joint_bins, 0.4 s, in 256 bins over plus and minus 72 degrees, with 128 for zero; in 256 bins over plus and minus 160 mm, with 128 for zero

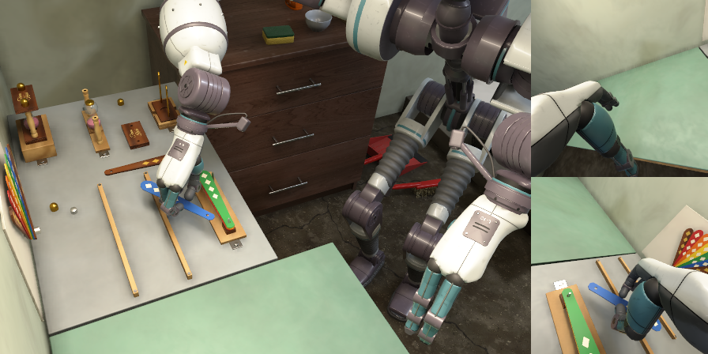R joints -23 121 49 116 65 -49 60, 751 -282 55, -1 -2 -100, 99 11 -1, 5, tips 24 39 133, 27 75 135, 9 55 83. L joints 110 52 -47 109 62 -97 43, 772 272 251, 0 0 -100, -100 0 0, 119, tips 22 14 152, 30 -130 154, 6 -130 154. Torso joints 290. Base. Camera 1324 327 920, -60 -41 -68, -60 80 5

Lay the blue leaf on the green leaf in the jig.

128 136 129 141 119 94 185 0 128 128 128 128 128 128 128 128 128 128 128 128 128 128 128 128 255 128 128 128 128 128 128 128 128 128 127 128 128 128
